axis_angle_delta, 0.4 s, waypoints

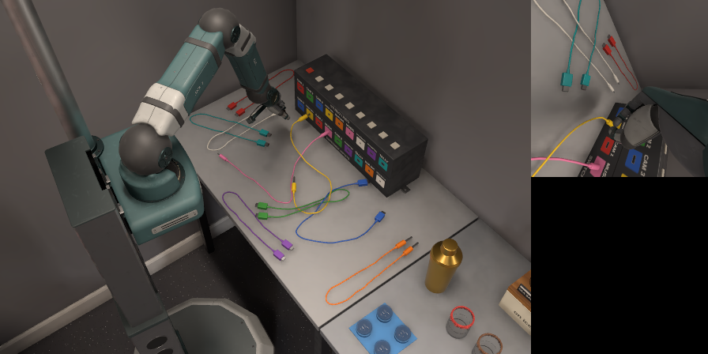R 568 310 129, 49 -29 -82, 21 95 -22, 0, tips 16 38 121, 17 55 122, 6 44 73. Base. Camera -37 -884 1497, 24 57 -78, 89 -46 -6

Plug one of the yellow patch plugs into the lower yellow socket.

position: 3.2 3.4 -4.6; rotation: -0.48 -0.32 0.81 28.5; gripper: 1.1; thumb: -0.1 -0.9 0.3; index: -0.2 1.0 0.3; middle: 0.0 0.0 0.2
base: 0.0 0.0 0.0
